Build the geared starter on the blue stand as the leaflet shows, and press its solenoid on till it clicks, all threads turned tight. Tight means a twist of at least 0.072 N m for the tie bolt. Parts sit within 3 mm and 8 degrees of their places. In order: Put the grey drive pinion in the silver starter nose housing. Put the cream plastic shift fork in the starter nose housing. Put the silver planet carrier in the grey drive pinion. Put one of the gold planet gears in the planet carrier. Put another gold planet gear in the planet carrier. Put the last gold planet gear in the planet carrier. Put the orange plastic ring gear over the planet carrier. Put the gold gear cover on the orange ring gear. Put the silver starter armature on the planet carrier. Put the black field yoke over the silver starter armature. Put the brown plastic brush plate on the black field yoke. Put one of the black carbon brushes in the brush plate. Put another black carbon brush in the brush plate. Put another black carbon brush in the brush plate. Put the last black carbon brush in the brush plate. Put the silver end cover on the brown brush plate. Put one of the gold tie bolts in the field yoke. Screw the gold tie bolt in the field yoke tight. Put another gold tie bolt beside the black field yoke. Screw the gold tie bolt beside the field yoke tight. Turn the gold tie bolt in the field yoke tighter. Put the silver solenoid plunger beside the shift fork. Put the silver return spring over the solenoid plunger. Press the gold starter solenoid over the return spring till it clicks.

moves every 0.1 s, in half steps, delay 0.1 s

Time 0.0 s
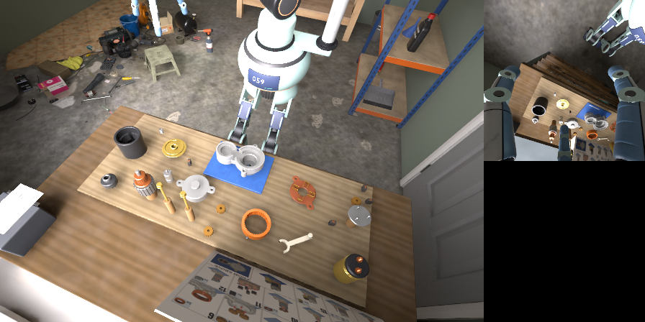C555 R447582438500600501593500463142t500418647i571541647m429541647e521495474

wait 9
Rt500501500i499500500m501500500
R500498500t500512500i490494500m510494500
R500496500
Rt500510499i491495499m509495499
Rt500507499i491495499m509495499
Rt500506500i490495500m510495500
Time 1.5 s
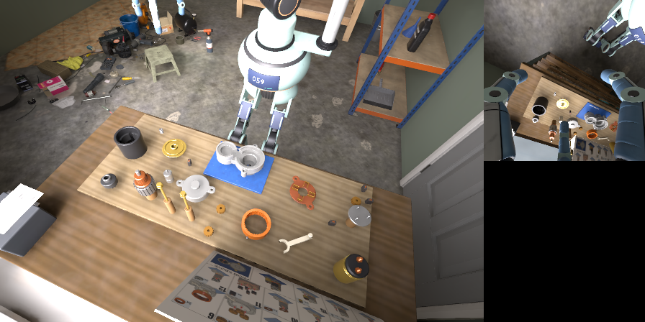C555 R447581438500600501593500463123t500430647i560535647m440535647e522495474

Rt500505500i490494500m510494500
Rt500506500i489494500m511494500
Rt500507500i490494500m510494500 B503500500
Rt500508500i490494500m510494500 B513500500
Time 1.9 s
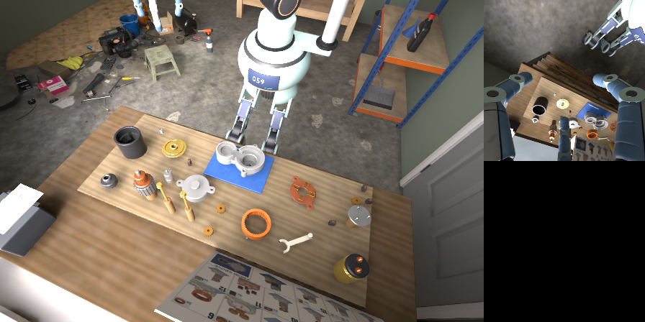C555 R447581438500600501593500463100t500438646i549528647m451528647e522495474

Rt500508500i490494500m510494500 B528500501
Rt500509500i490494500m510494500 B542500502
Rt500509500i490494500m510494500 B552500502
Rt500511500i490494500m510494500 B555501502
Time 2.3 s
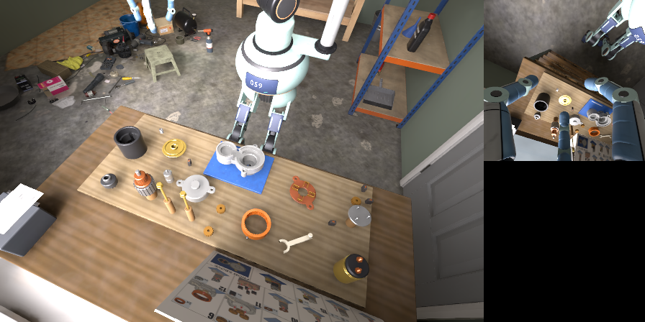C555 R443581429500600500593500463075t500448646i537521647m463521647e518495464

Rt500512500i490494500m510494500 B550501502
Rt500512500i489494500m511494500 B540500502
Rt500512500i491495500m509495500 B526500501
Rt500512500i495497500m505497500
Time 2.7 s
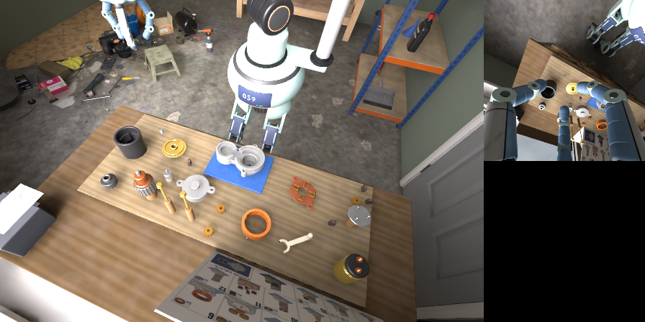C555 R435581407500600501593500464048t500462647i525514647m475514647e510495444

Rt500512500i497498500m503498500
Rt500504499i493496498m507496498
Rt500514494i479488489m521488489
Rt500506498i493496497m507496497
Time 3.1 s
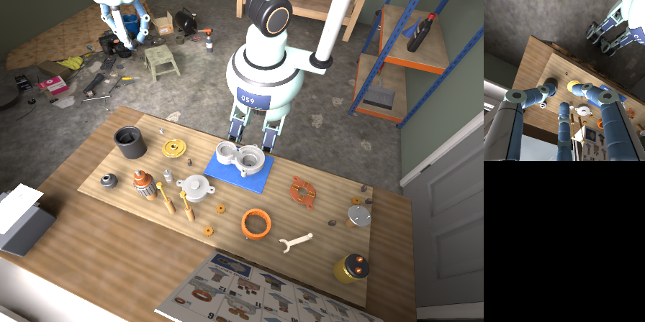C555 R435581406500600500593500464029t500475646i518511647m482511647e509495442

Rt500515494i486492491m514492491
Rt500496503i507504504m493504504
Rt500494504i511507506m489507506
Ri512508506m488508506
